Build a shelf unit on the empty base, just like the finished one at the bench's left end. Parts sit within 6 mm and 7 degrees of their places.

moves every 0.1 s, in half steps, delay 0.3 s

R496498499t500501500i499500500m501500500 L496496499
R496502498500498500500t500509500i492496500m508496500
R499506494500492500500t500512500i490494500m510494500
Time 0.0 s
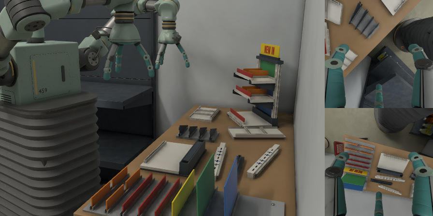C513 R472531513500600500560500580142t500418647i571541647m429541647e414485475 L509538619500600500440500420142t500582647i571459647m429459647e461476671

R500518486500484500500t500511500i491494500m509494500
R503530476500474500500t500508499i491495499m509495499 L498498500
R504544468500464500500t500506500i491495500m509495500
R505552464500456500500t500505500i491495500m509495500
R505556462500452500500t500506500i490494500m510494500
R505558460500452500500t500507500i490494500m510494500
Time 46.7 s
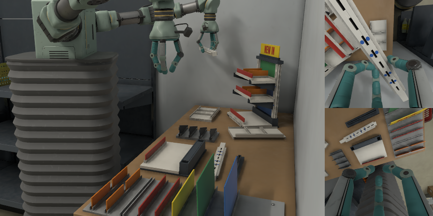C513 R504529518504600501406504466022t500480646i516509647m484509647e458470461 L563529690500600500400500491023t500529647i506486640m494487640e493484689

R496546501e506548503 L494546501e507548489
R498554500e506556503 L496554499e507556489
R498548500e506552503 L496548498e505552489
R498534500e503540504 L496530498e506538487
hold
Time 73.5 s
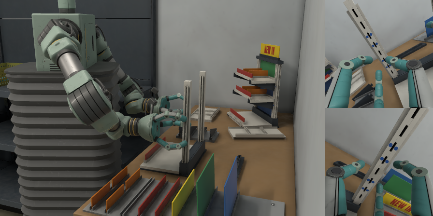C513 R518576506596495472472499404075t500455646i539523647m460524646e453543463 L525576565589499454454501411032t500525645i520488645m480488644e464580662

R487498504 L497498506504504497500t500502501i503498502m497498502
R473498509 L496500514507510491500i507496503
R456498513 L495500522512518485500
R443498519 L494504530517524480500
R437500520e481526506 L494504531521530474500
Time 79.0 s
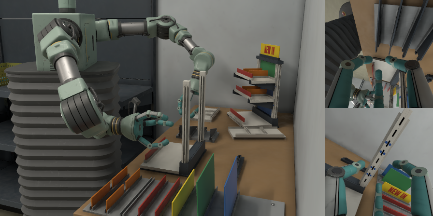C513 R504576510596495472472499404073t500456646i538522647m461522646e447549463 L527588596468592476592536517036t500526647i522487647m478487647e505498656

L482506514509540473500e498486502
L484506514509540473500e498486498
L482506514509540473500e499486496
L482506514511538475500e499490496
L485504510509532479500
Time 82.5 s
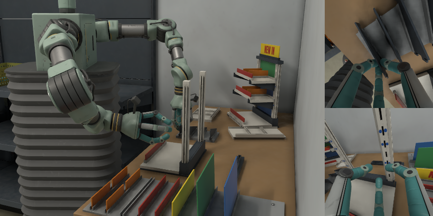C513 R504579515599516504492568427035t500474647i523513646m478513646e442533454 L522605601499600500593501464001t500511647i506496647m493496646e505503654

R502488516548492518500 L498460502
R502488516546492518500 L496444501498498500500
R502486516546494518500 L494432497494496501500
R502486516546494520500 L495428493489494505500
R502484516544496520500 L492438485481490510500
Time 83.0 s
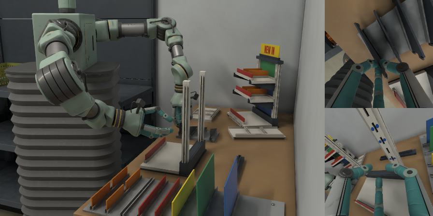C513 R505578518595525518485589457035t500474647i523513647m478513646e437525450 L522600601499600500593501464000t500509646i505496646m495496646e505499655

R502482516544494522500 L489446478474486513500
R502480516544496522500 L485458472468482516500
R502478518543496524500 L484462470463480518500
R502478518543496526500 L484464468461480521500
R500478518543496528500 L482464467461478523500
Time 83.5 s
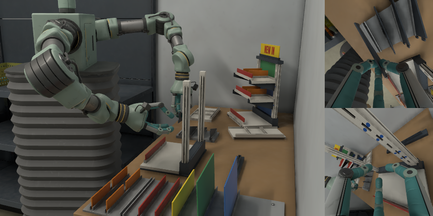C513 R506575522590531531472595486035t500474647i523513647m478513646e432520448 L520588597494599487596502471000t500509646i505496646m495496646e503495663

R500476518543498528500 L482466465461480523500
R500476518541498529500 L482466465463480523500
R500476518541500529500 L482466465462480525500
R498476518540500531500 L484466466462480527500
R496476518538500531500 L484466468462482527500
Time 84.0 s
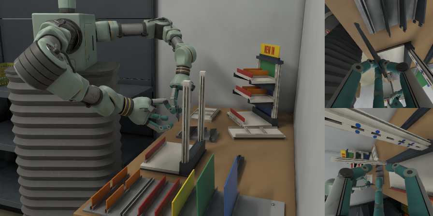C513 R506572525584536542456589512035t500474647i523513647m478513646e429517447 L517582590484591462598510482000t500509646i505496646m495496646e501501672

R494478517538500531500 L484468466464484528500
R494478517538500531500 L482468465464484530500
R494480517538500533500 L482468465464484532500
R492482517538500533500 L482468465464486532500
R490484519536502535500 L482468465466486532500
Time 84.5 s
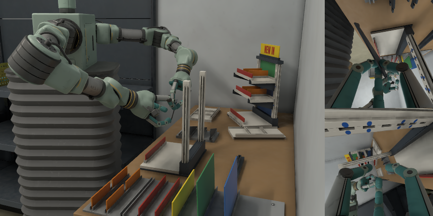C513 R506567529575540552438570535035t500474647i523513647m478513646e426513446 L514575582474574437596526491000t500509646i505496646m495496646e498512680

R488486519536502535500 L480468465466488532500
R486488518536502535500 L480468465465488534500
R486490516538502533500 L480468465465490534500
R484492518538502533500 L482468463465492534500
R484494516536502531500 L482470463467494534500
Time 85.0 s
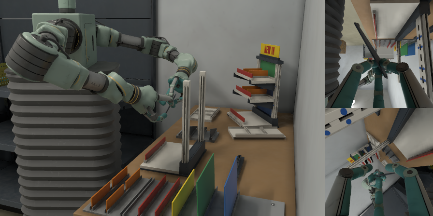C513 R503564533565542564424538552035t500474647i523513647m478513646e424511445 L510567573467546418588547491000t500509646i505496646m495496646e494528682

R484496516535500529500 L482472465470494532500
R486498516529500524500 L485476472474496527500
R486500514526500519500 L488480480479498522500
R488500513520500517500 L490482485484498516500
R489500509518500514500 L492486487486498514500
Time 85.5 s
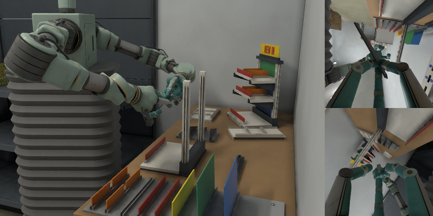C513 R501563536557538573419509559035t500474647i523513647m478513646e424512445 L507561566464520409576562484000t500509646i505496646m495496646e492539679

R489500511520500515500 L489486489488498513500
R484500512528500520500e495530505 L491488489488500513500
R480502516535498525500e492534503 L493488491491500511500
R478504517539498529500 L495492493493500507500
R475506519541496529500
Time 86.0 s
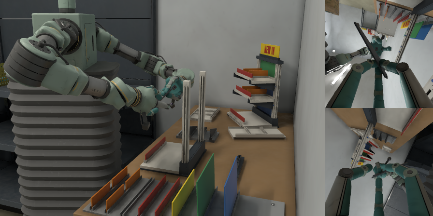C513 R498564539552532579420488558035t500474647i523513647m478513646e423516446 L505558562463505407568569477000t500509646i505496646m495496646e489547676

R477506519541496529500
R475506521541494529500
R475508521541492529500
R475508519539490529500
R477508519537490527500
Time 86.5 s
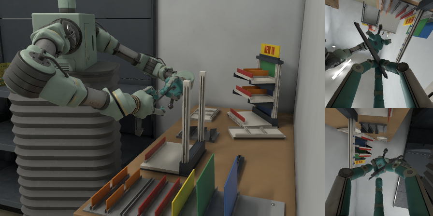C513 R495565542545520587424458549035t500474647i523513647m478513646e422522446 L505557561463501407566571475000t500509646i505496646m495496646e488549675

R480506518531490522500
R484506514526492517500
R489502511517494512500
R493500505
hold
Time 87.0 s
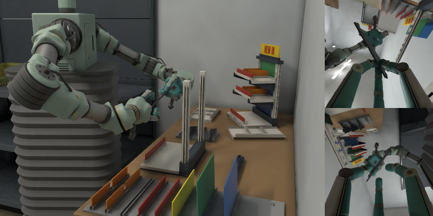C513 R490566546537504593432434530035t500474647i523513647m478513646e423529448 L505557561463501407566571475000t500509646i505496646m495496646e488549675

hold
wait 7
R500498512500502500500t500505500i496498500m503498501
R503498523
R509498537500502498500t500506500i496498500m504498500
R514498548500502498500t500506500i495497500m505497500
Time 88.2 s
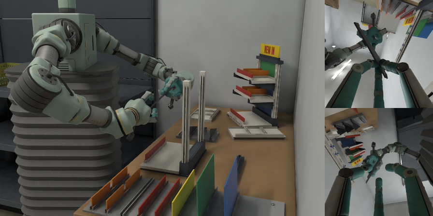C513 R489566546535501594434429525035t500474647i523513647m478513646e424531449 L505557561463501407566571475000t500509646i505496646m495496646e488549675

R516498550t500505500m505497500
R516498548500502500500t500505500i495497500m505497500
R511496538t500505500i495497500m505497500
R507496527t500505500i495497500m505497500
Rt500505500i495497500m505497500
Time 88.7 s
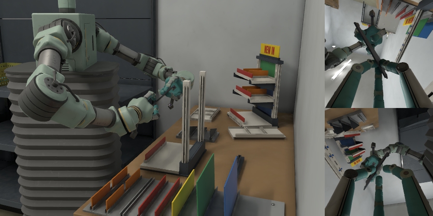C513 R492567554537500593434430526020t500483647i516509647m484509647e427537451 L505557561463501407566571475000t500509646i505496646m495496646e488549675

Rt500506500i495497500m505497500
Rt500501500i495497500m505497500
Ri494497499m501499499
Ri494496499
Rt500512494i490493493m511493493
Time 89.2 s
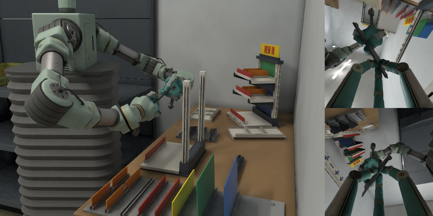C513 R493567558537500593434430526007t500489648i510506648m490506648e429541453 L505557561463501407566571475000t500509646i505496646m495496646e488549675

Rt500520489i480488484m522487485
Rt500526484i474484476m529483477
hold
Rm526484478
hold
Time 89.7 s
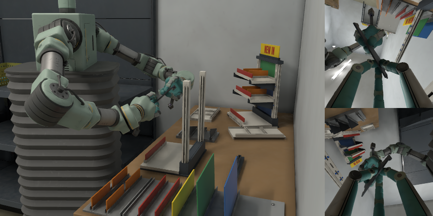C513 R493567558537500593434430526000t500490647i505504646m494504646e429541453 L505557561463501407566571475000t500509646i505496646m495496646e488549675

hold
Lt500488493i486509490m515509490
Lt500501500i499500500m501500500
Lt500501500i501499500m499499500
Lt500502500i502499500m498499500
Lt500503499i503499499m497499499
Lt500508500i508497500m493497500
Lt500516500i516492500m486493500
Lt500512500i514493500
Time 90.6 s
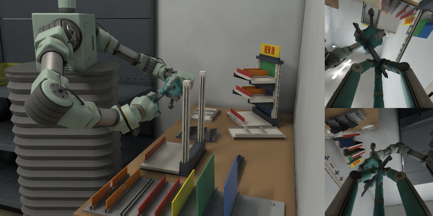C513 R493567558537500593434430526000t500491647i505504646m495504645e429541453 L505557561463501407566571475005t500512647i507494647m493494647e488549675

Li509496500m490495500
Lt500501500
hold
hold
R498498502 L499498506
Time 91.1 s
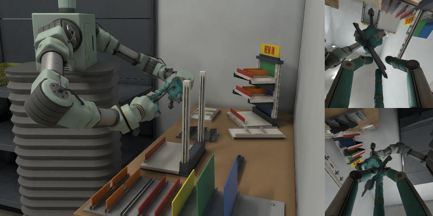C513 R493567558537500593434430526000t500491646i505504646m495504645e429541453 L505557561463501407566571475035t500526646i522487646m479487646e488549675

R496498498 L502498514
R495498491 L508498529500500498500
R492496481498500502500 L514498546502500496500
R492494469493500507500 L519502555507500491500
R492492455484498512500 L523508555514502486500
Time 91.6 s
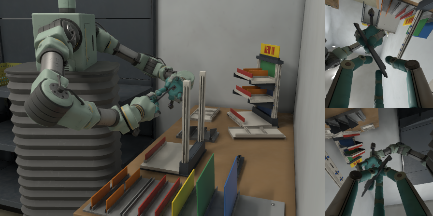C513 R493567558537500593434430526000t500491646i505504646m495504645e429540453 L505557562463501407566571475036t500526647i522487646m477487646e488549676

R495492443477496519500 L524514547521502478500
R499494429471496524500 L523520539526504471500
R502502422466498530500 L522524531531504466500
R502514418464500532500 L521526529533506462500
R502524420462502531500 L521528529535506462500
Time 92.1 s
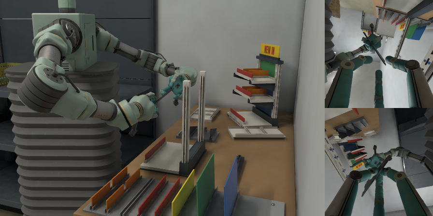C513 R492566548535514593440427533000t500491646i505504646m495504645e428527448 L510560572463515408573565481036t500526647i522487646m477487646e489542682

R500534423462502531500 L521528529535508462500
R495536429460504529500 L521528529535510464500
R492538436460506529500 L523528527535510464500
R489534444460510527500 L521528527537512466500
R488528452460510527500 L521528527537514466500
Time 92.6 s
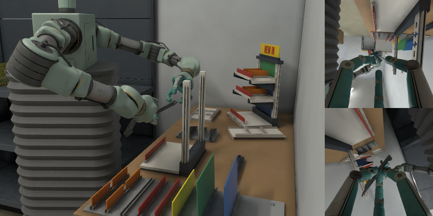C513 R493571533530541586455426551000t500491646i505504646m495504645e425515446 L515567578467542416587549490036t500526647i522487646m477487646e492532684

R487522460459512525500 L521528527536514468500
R488514466459512525500 L521528527536516468500
R489510474459514523500 L521528525536516468500
R491504479459516523500 L521528525538518469500
R494502485459518523500 L521528527538518471500
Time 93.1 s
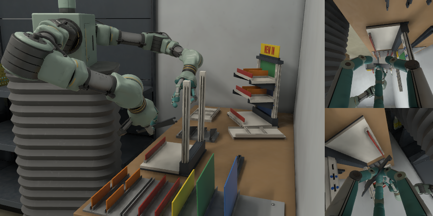C513 R491579521524569569472437572000t500491646i505504646m495504645e422511445 L520574583473569433595529492036t500526647i522487646m477487646e497519681

R498500488457518521500 L519528527538520473500
R503498492457518521500 L519530527538520473500
R505498495457518521500 L521530525540520475500e518454438
R508496497459520519500 L521530525540520475500
R510498497459520519500 L521530525541522477500
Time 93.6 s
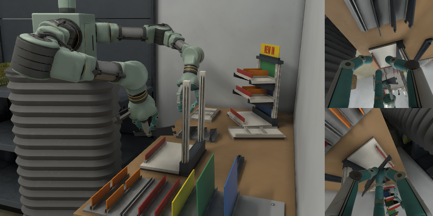C513 R489581516517589543490458590000t500491646i505504646m495504645e426511446 L525581589483589457598512484036t500526647i522487646m477487646e501508674

R512498500461518519500 L519530525539522479500
R512498502462518517500e598504537 L517528522539522481500
R510498503468514514500 L516524520532518484500
R508498501474512511500 L510516515524514489500
R504498501485508506500 L505508511515508492500
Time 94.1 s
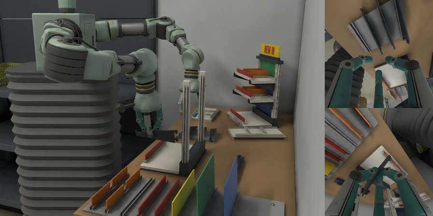C513 R492581514506599512509488599000t500491646i505504646m495504645e446515451 L530589595495599488595501470036t500526647i522487646m477487646e504499659

R502496502492504503500
hold
L498498502
R498498502
hold
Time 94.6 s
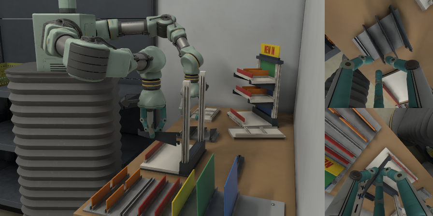C513 R493581514502600500515500599000t500491646i505504646m495504645e455514455 L532591598500600500593500464036t500526647i522487646m477487646e505497653

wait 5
R504496501498500502500
R510496499496502503500
R514496498
R512498498
R508498499
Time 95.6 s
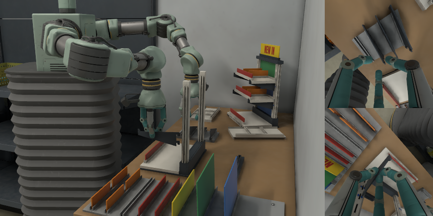C513 R493582514502600500514500599000t500491646i505504646m495504645e455514455 L532591597500600500593500464036t500526647i522487646m477487646e505497653

R504498499
hold
R500496498
R498496498
R498496498
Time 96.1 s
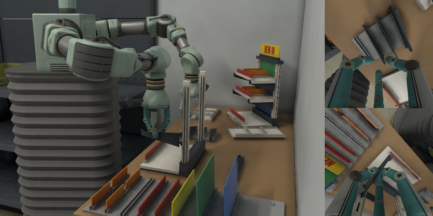C513 R496582513500600498515502599000t500491646i505504646m495504645e457514456 L532591597500600500593500464036t500526647i522487646m477487646e505497653

R500496502500504500500
R501496506500510500500
R505498511500514500500
R504498513500516500500
R503498510
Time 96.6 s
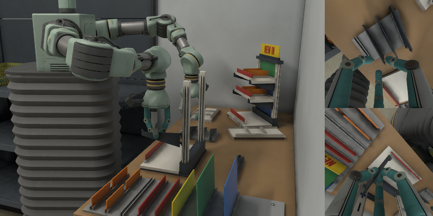C513 R496582512500600498516502599000t500491646i505504646m495504645e457514456 L532591597500600500593500464036t500526647i522487646m477487646e505497653

hold
hold
hold
hold
hold
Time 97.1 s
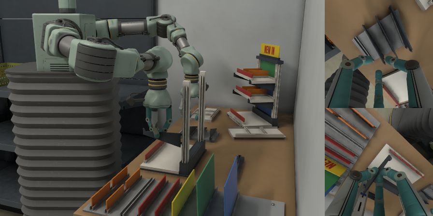C513 R497582514500600498524502597000t500491646i505504646m495504645e458515457 L532591597500600500593500464036t500526647i522487646m477487646e505497653

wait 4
R503496506500508502500
R509496509498516502500
R512494514499520504500
R514494514500518502500
R511496509502512502500
R508498503500506502500
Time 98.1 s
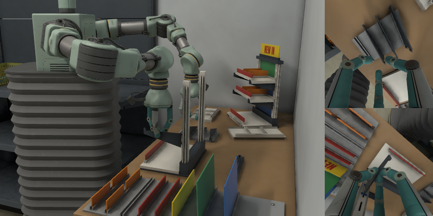C513 R498582515499600498529503596000t500491646i505504646m495504645e459515458 L532591597500600500593500464036t500526647i522487646m477487646e505497653

R502502500
R500506502
R498508502
R496508503500500498500
R496506503
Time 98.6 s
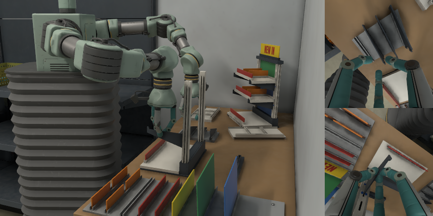C513 R500582516497600498535503594000t500491646i505504646m495504645e462516459 L532591597500600500593500464036t500526647i522487646m477487646e505497653

R496504503499500496500
hold
R498500502498500498500
hold
hold
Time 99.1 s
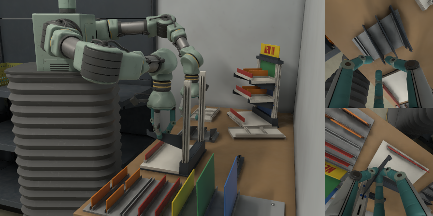C513 R499584516499600498535503594000t500491646i505504646m495504645e462517459 L532591597500600500593500464036t500526647i522487646m477487646e505497653

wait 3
Rt500513493i486491490m514491490 L498508502t500495500i496502500m503502500
Rt500499500i499500500m501500500 L498520502
Rt500498500i501501500m499501500 L498540502t500495500m503502500
Rt500497500i502501500m498501500 L498552502t500495500i496502500m504502500
R498490502t500497499i503501499m497501499 L498556502t500495500i496502500m504502500
R498480502t500493500i507504500m493503500 L496552501t500495500m504502500
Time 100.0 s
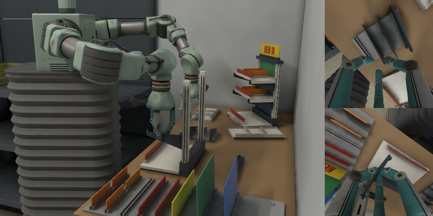C513 R499584516499600497535503594001t500490647i506505646m495505646e462517459 L532593597500600500593500464030t500522647i520489646m479488646e505498653

R498460504t500486500i514507500m486507501 L498538502500500500500t500495500i496502500m504502500
R495448505504498499500t500488500 L496526501t500495500i496502500m504503500
R495444509511496495500t500493500m490505501 Lt500495500i496502500m504503500
R492450513517492492500 Lt500495500i496502500m504503500
R490466519526486489500i502501500 L498498502t500495500i496503500m504502500
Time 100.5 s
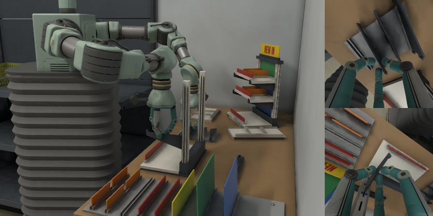C513 R500582516499600497535503594017t500481647i513509646m488508646e462516459 L532603597500600500593500464018t500515647i515491646m484490646e505506651

R489478523532482486500m499500500 Lt500499500i496503500m504502500
R487488525537480482500 Lt500501500i496503500m499500500
R487490525539480481500 Lt500501499i495504499
R487492527539480479500 Li495504499
R487492527539480479500 Lt500495498i495504497m505503498
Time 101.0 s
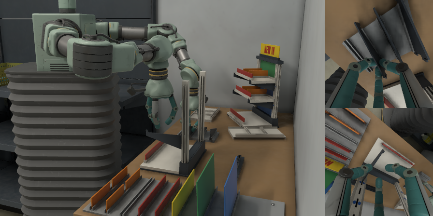C513 R498573519505599513527486595036t500474647i522513646m478513647e453514454 L532605597500600500593500464007t500510647i510493647m489493647e505508651

R487492527537480477500 L498490502t500485493i485509490m517510491
R487492527537480477500 L498478502t500477487i477514481m526515482
R486492528538482475500 L498458502t500476485i475516477m525515479
R486492528538482473500 L496442501i475517477m523515480
R486494528536484470500 L494432499496496501500i475517478m523515481
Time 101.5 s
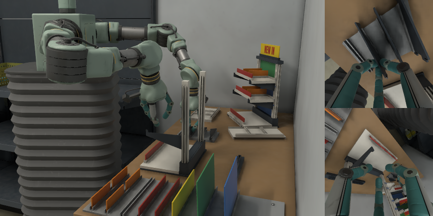C513 R497572525514591538511460591036t500474647i522513646m478513647e442515450 L532605597500600500593500464002t500510647i505495646m492495645e505508651

R487494527536484470500 L491428495489494505500
R486494528536484470500 L487438488481490510500
R488494529536486470500 L482448482472486513500
R488494529534486468500 L477456475466482516500
R489494527534488468500 L475462473463480520500
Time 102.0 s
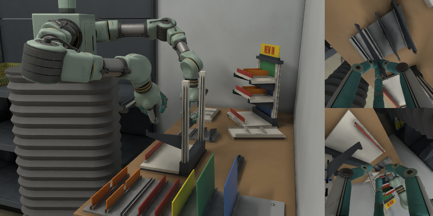C513 R494570531524572565488436576036t500474647i522513646m478513647e428514446 L531593596499600497594500466000t500509646i504495645m494495644e505499655

R487494527532490468500 L473464472463480521500
R489494527532492468500 L473468472463480521500
R489496527532492468500 L473468472465480522500
R490496529533492466500 L473468472465480522500
R488494529533494466500 L476466471465482524500
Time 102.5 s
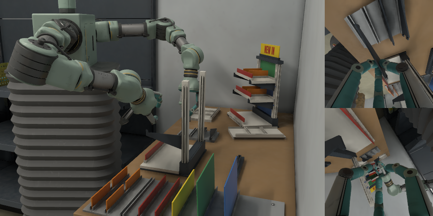C513 R492569537530550581468425558036t500474647i522513646m478513647e424515446 L527586591490596475597504476000t500509646i504495645m494495644e503502664

R490494529533496464500 L474466470462482525500
R489492527531498466500 L472468470462482527500
R491494527531498466500 L472468470464482530500
R491494521524498473500 L472468470464484530500
R492496517519500478500 L474466468464486530500
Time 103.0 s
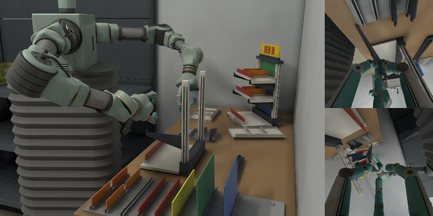C513 R490568542534523591449424539036t500474647i522513646m478513647e423523447 L522579584480584450598516487000t500509646i504495645m494495644e501510673

L474468470464486532500
L474468468466486532500
L472468470465488534500
L472468468465490534500
L472468468465490534500
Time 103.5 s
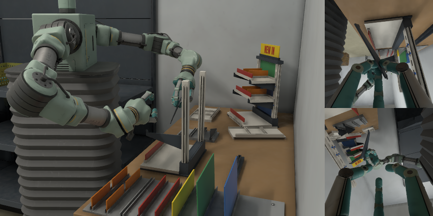C513 R489567546536501593434429526036t500474647i522513646m478513647e421534449 L516571576470561426593536492000t500509646i504495645m494495644e497524679

L472468468465492534500
L470468468465492534500
L470468468467494536500
L472470468467496536500
L474472470470496532500
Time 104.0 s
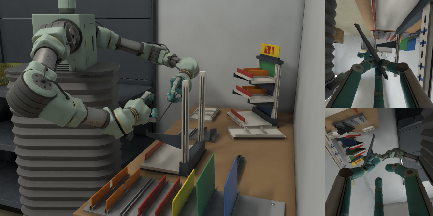C513 R489566546536501593434429526036t500474647i522513646m478513647e421534449 L511565569465536414584553489000t500509646i504495645m494495644e494535679

L479476477474498527500
L484482484481498520500
L489486491
L492494497495500505500
hold
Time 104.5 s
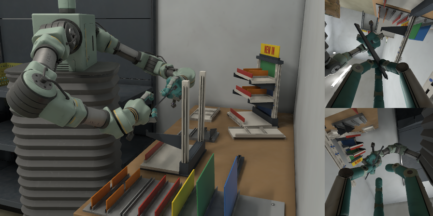C513 R489566546536501593434429526036t500474647i522513646m478513647e421534449 L505558562463506407569569477000t500509646i504495645m494495644e488549675

hold
hold
hold
hold
L498496502
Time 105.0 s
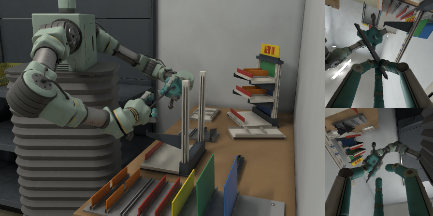C513 R489566546536501593434429526036t500474647i522513646m478513647e421534449 L505557561463501407566571475000t500509646i504495645m494495644e488551675

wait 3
R501496510t500505500i497498500m504498500
R505496521t500506500m505497500
R509496537498498502500t500506500i496497500
R514496548t500506500i496497500m505497500
R516498552496500501500t500506500i496498500m505497500
R514498548t500506500i496498500m505497500
R509498537t500506500i496498500m505497500
R507498525t500506500i496498500m505497500
